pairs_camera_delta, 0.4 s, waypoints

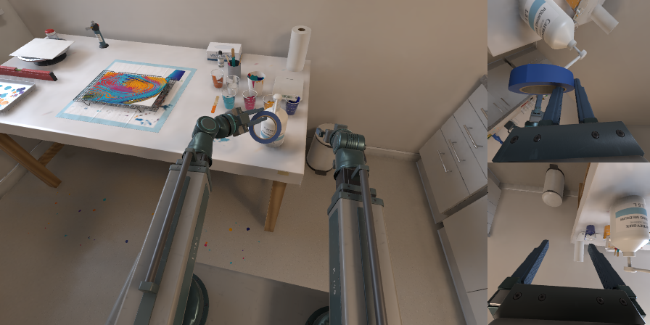R 320 -111 834, 17 -27 95, -98 -16 13, 80. L 62 -165 786, 72 -33 62, -34 -93 -10, 21. Camera 802, 0 -61 -79

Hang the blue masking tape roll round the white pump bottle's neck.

R: position x=+0 y=+0 z=+0 rotation rx=-0.1 ry=+0.0 rz=+0.0 | L: position x=+25 y=-4 z=-2 rotation rx=+3.2 ry=+0.3 rz=+2.8 grip=-6
